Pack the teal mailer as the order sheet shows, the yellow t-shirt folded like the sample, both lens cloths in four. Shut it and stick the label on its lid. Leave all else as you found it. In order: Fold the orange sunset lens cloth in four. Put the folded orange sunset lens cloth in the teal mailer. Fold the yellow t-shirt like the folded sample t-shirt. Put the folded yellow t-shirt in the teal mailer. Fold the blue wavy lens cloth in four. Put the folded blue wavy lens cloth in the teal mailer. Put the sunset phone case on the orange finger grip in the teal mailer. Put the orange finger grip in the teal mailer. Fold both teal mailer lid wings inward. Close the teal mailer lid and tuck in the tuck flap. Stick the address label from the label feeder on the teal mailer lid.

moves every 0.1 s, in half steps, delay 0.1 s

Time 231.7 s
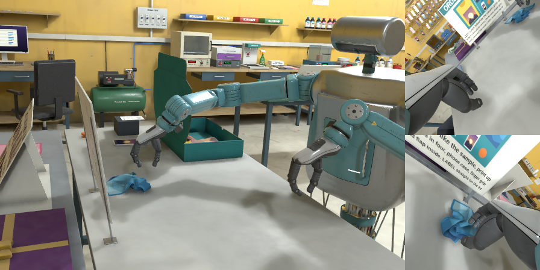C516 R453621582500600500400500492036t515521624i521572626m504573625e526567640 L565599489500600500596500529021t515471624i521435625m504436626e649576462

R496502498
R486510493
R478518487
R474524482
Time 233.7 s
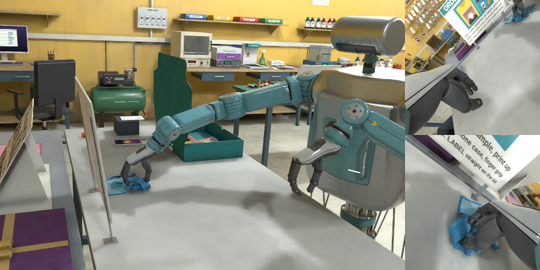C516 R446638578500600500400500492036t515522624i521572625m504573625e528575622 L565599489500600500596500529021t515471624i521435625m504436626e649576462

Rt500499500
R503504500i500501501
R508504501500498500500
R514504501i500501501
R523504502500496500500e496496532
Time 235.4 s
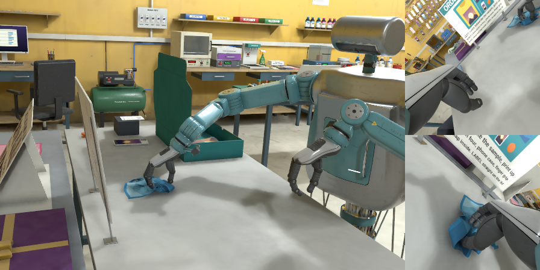C516 R467638576500600500402500480037t515521624i521573625m504573625e529575643 L565599489500600501596500529021t515471624i521435625m504436626e649576462

R552504477502486499500
R553504473500486500500e500498506
R556504473500486500500
R556504471500484497500
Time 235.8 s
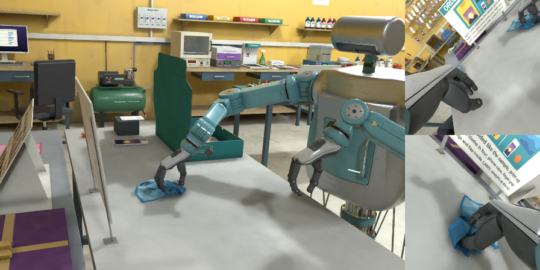C516 R477638571499600500404499471037t515521624i521573626m504573625e529575645 L565599489500600500596500529021t515471624i521435625m504436626e649576462

R559504468500484497500t501499501
R561504464502482499500i500499499
R561504464502482499500
R563504463500482500500
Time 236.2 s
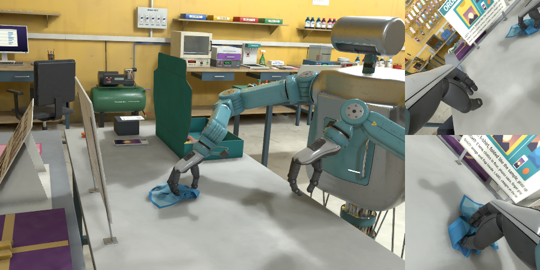C516 R489638564499600500408499460037t515520625i521572626m504573625e529576645 L565599489500600500596500529021t515471624i521435625m504436626e649576462

R563504463499482498500
R563504460499482498500e497502479
R563504460502482499500
R562502458502482499500t500500499
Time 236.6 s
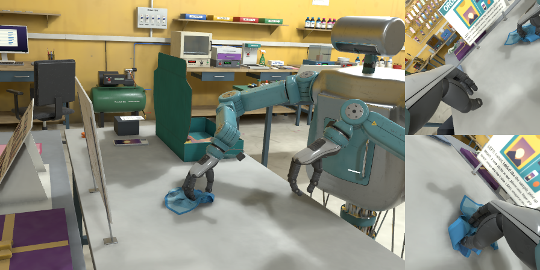C516 R502638556500600500414500449036t515521625i521572625m504573625e529577642 L565599489500600500596500529021t515471624i521435625m504436626e649576462

R560502459500482500500
R560504459500482500500
R559502461500482500500
R556502461500484500500
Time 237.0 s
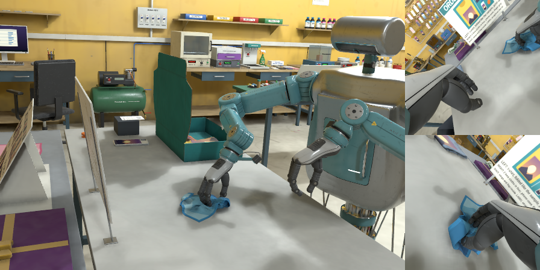C516 R514638548500600500422500438036t515521624i521572625m504573625e529579636 L565599489500600500596500529021t515471624i521435625m504436626e649576462

R553502463500484500500i500500501
R551502464499484498500e501502467
R548502467499484498500
R545502467502486499500i501500500
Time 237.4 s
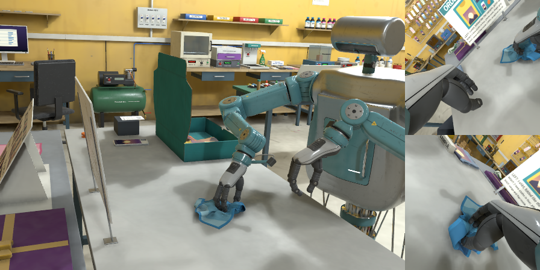C516 R525638540500600500429499429037t515521624i521572626m504573625e529580629 L565599489500600500596500529021t515471624i521435625m504436626e649576462

R542502469502486499500
R538504473500488500500i501501500
R535504476500490500500
R530502477502490499500i500501500
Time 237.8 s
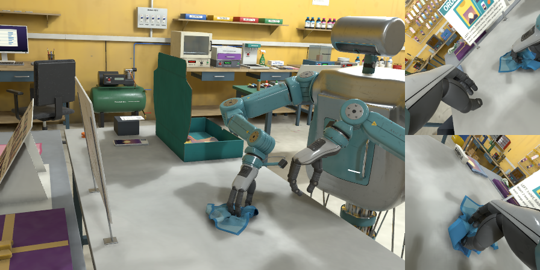C516 R534638533500600500437500423037t515521624i521572626m504573625e530581623 L565599489500600500596500529021t515471624i521435625m504436626e649576462

R526502481502492499500
R520502486500494500500
R515502490500496500500
hold
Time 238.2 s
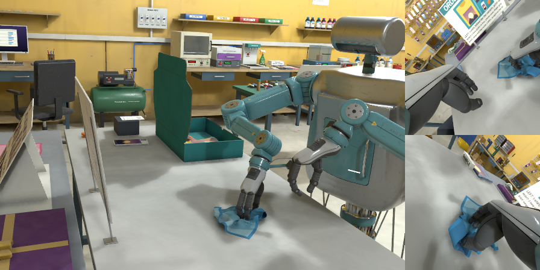C516 R539638529500600500441500419037t515521624i521572626m504573625e531582619 L565599489500600500596500529021t515471624i521435625m504436626e649576462

R503502497
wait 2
Lt500501500i500499500m500498499
R500494500 L497502500t500507500i500494500m500493499
R500486500 L497504500t500508500i500493500m500492500
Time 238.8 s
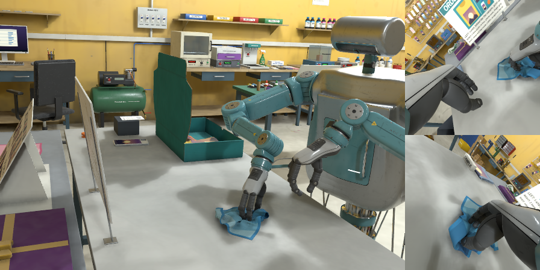C516 R540638528500600500442500419037t515521624i521572625m504573625e531583618 L565599489500600500596500529021t515471624i521435625m504435625e649576462

R497474500 L494506500
R497468500e492478499 L494508500
R500464500 L493510498
R500464500 L492510499
